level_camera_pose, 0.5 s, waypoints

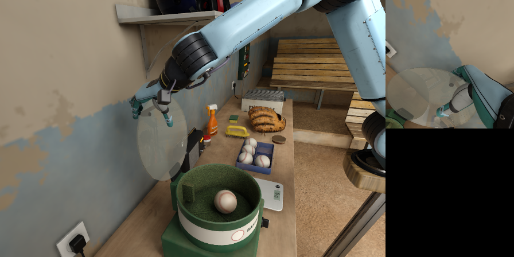R -126 220 544, -7 92 39, -94 -19 27, 90, tips 15 -6 124, 21 99 126, 4 99 125, -12 100 122, -28 99 105. Camera 661, -2 43 90, 100 4 0
R469555386493592539406481527090t500500500i500500500m500500500r500500500l500500500

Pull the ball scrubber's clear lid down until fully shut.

R482553380495591541409479535078t500504500m500496500r500496500
